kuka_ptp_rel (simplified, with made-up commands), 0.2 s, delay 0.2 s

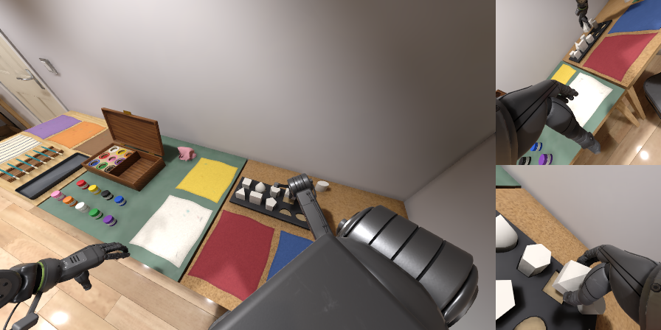R joints -12 13 24 111 -5 -75 38, 374 -454 857, 0 0 -100, 58 -82 0, 45, tips 12 10 105, 20 67 105, 5 67 105, -9 36 47, -18 35 43. L joints 16 57 -26 114 80 -67 -39, 422 222 962, 0 0 -100, -34 94 0, 81, tips 13 10 103, 18 -89 104, 3 -90 105, -11 -90 102, -24 -88 86. Torso joints 825. Base. Camera 120 -44 1495, 58 -38 -72, -55 -84 0

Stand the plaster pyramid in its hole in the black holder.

R: PTP_REL {A1 -0.08, A2 -0.31, A3 -0.21, A4 -1.93, A5 -0.44, A6 2.10, A7 0.41}
R: GRIP(30.3)
